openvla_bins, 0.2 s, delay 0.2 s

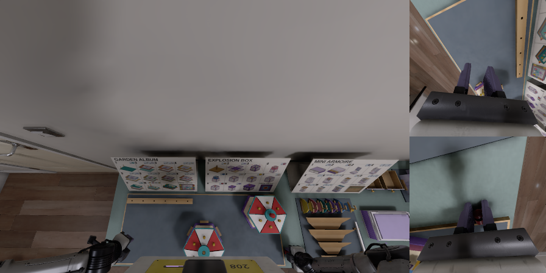R 461 624 807, 4 36 93, -2 93 -36, 18. L -343 464 655, 0 36 93, 51 -80 31, 28. Base. Head 0 69. Camera 994, 0 -36 -93

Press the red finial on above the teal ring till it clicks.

120 121 115 128 136 134 0 128 128 128 128 128 128 77 128 128 128 128 128
